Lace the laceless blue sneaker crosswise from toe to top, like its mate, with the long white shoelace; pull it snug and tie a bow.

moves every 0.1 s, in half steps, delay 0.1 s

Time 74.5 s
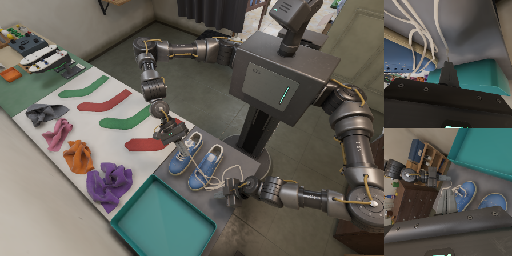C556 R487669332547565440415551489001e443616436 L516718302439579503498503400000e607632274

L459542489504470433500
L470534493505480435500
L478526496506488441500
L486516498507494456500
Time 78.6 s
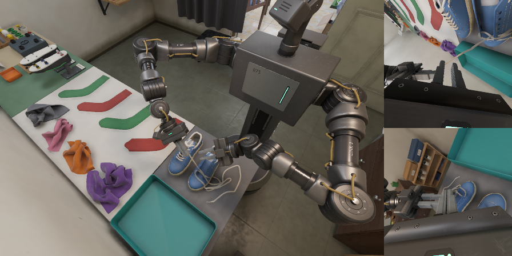C556 R487669332546566440414550489001e443615436 L500677337411545508518550416017e599640277

hold
hold
L500500500
hold
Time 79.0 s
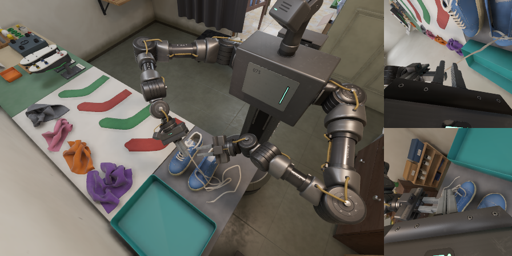C556 R487669332546566440414550489001e443615436 L498676340409539510512551415017e600645278

L498500501
R500498500495504498500 L495496498
R500498500490508498500 L487492496
R499498503486510498500 L478488491
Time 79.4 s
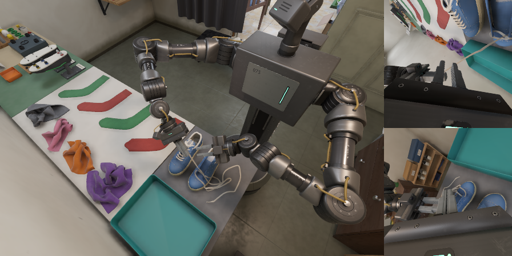C556 R487669332546565440414551489001e443616436 L497676340409539510512551415017e599645278

R499498503486508498500 L470486490500500500495
R498498501490504498500 L470484488
R502500499 L470486490
L474494493
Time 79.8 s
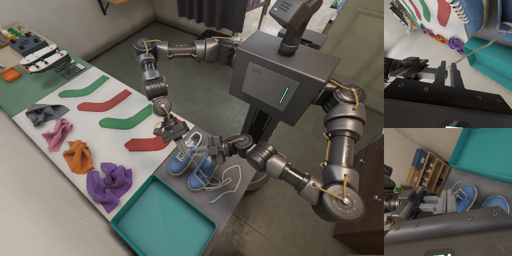C556 R487668333544559432415551489001e442619441 L492673338409539510512551415012e597642279

L479500497
L484502499
L489500501
hold
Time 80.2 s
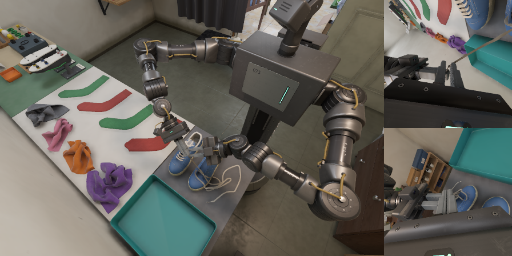C556 R487669332544559432415551489001e442620441 L488673337409539511512551415012e594641280

hold
L500500500
L500500500500500500488
hold
hold
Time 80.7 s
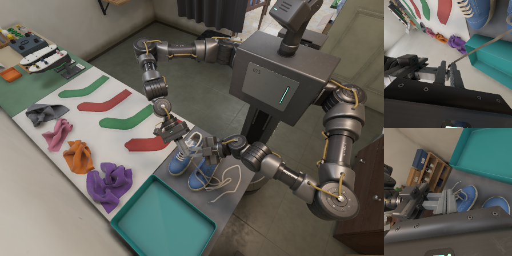C556 R487669332544559432415551489001e442620441 L487673337409539510512551415011e594642280

hold
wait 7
R500500500500500500524
hold
hold
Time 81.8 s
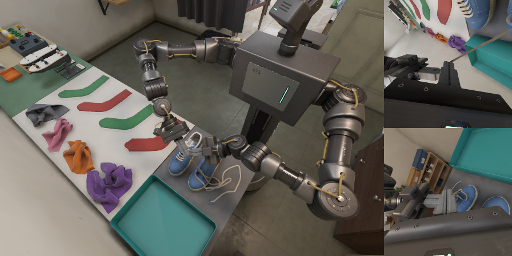C556 R487669332544559432415551489006e442620441 L487673337409539510512551415001e594642280

hold
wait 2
R499498503497502499500
R490486525488506499500
R477472556477514498500e497514597
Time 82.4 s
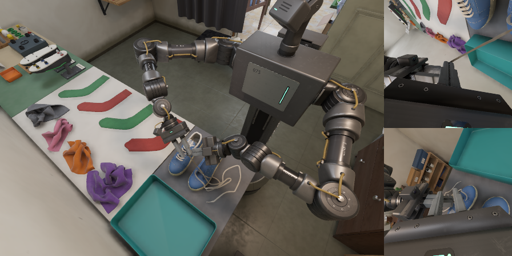C556 R487668332544558431415551489024e442620441 L487673337409539510512551415001e594642280

R469460580470518497500
R467458586467520496500
R477470561476514496500
R489486528
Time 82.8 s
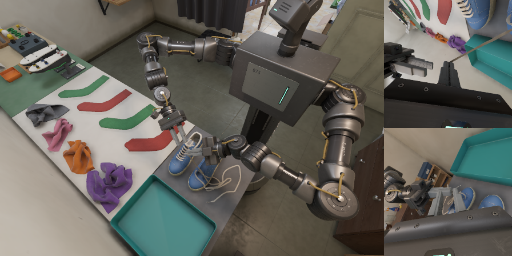C556 R482662345536545418414550489024e442624463 L487673337409539511512551415001e594642280

hold
hold
hold
hold
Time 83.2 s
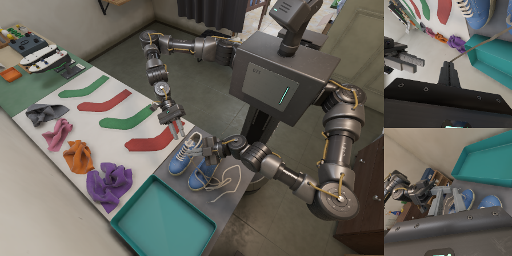C556 R480660348534540415414551489024e443626469 L487673337409539510512551415001e594642280

hold
hold
R500504500500500500490
R496512515 L500504500505496497500
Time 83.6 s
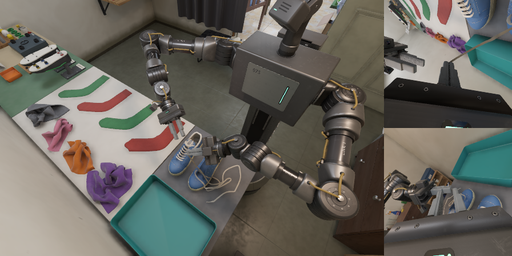C556 R480660349534540415414551489024e443626469 L487673337409539510512551415001e594642280

R492524533 L498506501513490494500
R486540556 L496510500522484487500
R483554569 L494514501533478481500
R481562570504500498500 L493520499544472476500
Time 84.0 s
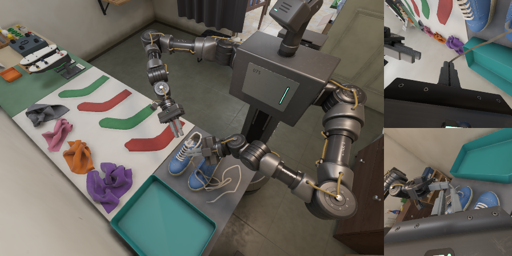C556 R479665354534540415414551489014e444628475 L487674337410542509519557420001e592641281

R487562558510500493500 L491524500549468473500e463478521
R490560534521502487500 L491524496552464470500e462478521
R496556515529504481500 L491524496552464470500e463480521
R499548503530504483500 L492526497555464470500e470490520
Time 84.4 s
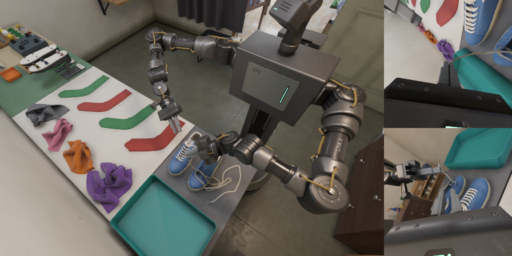C556 R476677366536544417417555493014e447631484 L485678337417555506544573447001e585637284

R500536500522502487500 L492526497555464470500
R499518498513500494500 L491524500555464470500
R500506500505500497500 L491524500552464470500
L491524500554464469500
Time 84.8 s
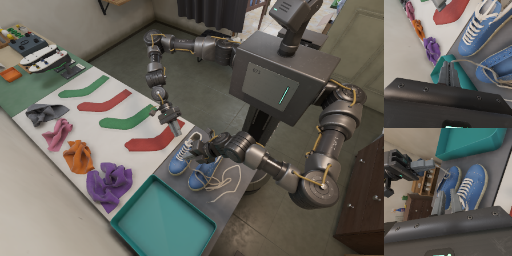C556 R476684366539552424422563503014e446631480 L483683336427568510567574488001e580637287

L492524497553464471500
L495526498552464470500
L496530500550466470500
L498530501547468470500
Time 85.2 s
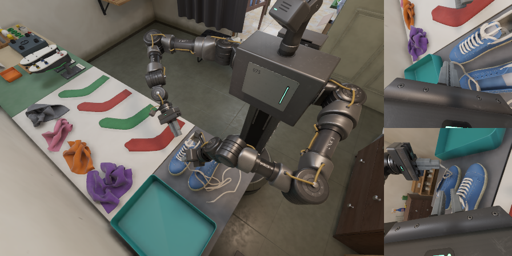C556 R476684366539553425422563504014e446631480 L482688336438576520578556529001e576640291

L502534504546470466500
L506536504545470464500
L507538505542472463500
L509542504540474464500
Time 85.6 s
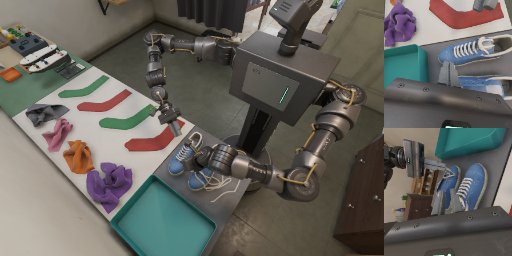C556 R476684366539553425422563504014e446631480 L482694337450580533577524559001e573644294

L511540504538474465500
L514536506536476469500
L517532507532480470500
L521526507525486479500e501510502
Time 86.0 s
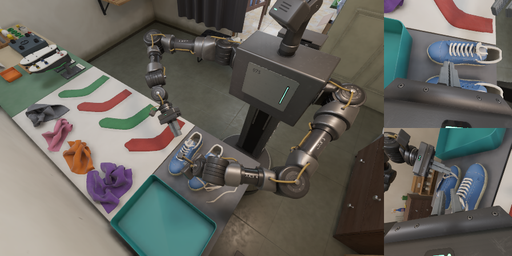C556 R476684366539553425422563504014e446631480 L484702338462580546567489574001e570649298

L527522504517488485500e512504487
L530514503509494491500
L529508504
L521504503
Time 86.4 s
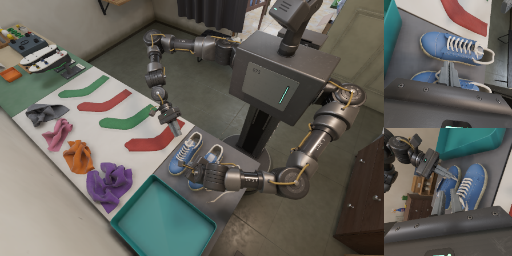C556 R476684366539553424422563504014e446631480 L488707339467578554558472576001e572651297

L514502502
hold
hold
L501500502
